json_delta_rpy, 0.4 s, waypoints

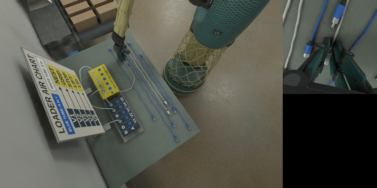R 582 -566 839, 0 -1 -100, 91 -41 0, 12. Base. Camera 1116 -165 1809, -32 -12 -94, -45 89 4

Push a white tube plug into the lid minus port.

{"arm": {"position": {"x": -0.1, "y": 0.4, "z": 6.4}, "rotation": {"roll": 0.0, "pitch": -0.1, "yaw": 0.0}, "grip": 0.00}}
